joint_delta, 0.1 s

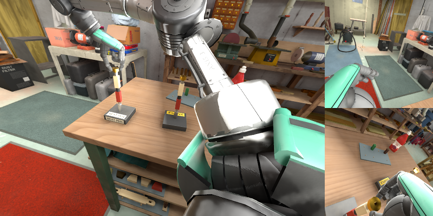R joints 137 25 -136 56 104 -115 125, 554 -353 1164, 0 -1 -100, -43 -90 1, 13, tips 14 27 124, 15 65 125, 7 44 66, -10 42 59, -21 40 53. L joints 86 47 -42 135 55 -91 108, 448 54 1235, 38 -65 -66, -91 -38 -15, 96, tips 15 12 123, 21 -106 124, 4 -106 125, -13 -107 122, -28 -104 102. Torso joints 249. Base. Head -52 30. Camera 108 -71 1321, 47 -68 -56, -78 -62 9

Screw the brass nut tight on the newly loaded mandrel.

R496499501493500502491498t500501500i500501500m500500501r500500500l501500500 L501499499499499499500500 B500500500 E500500
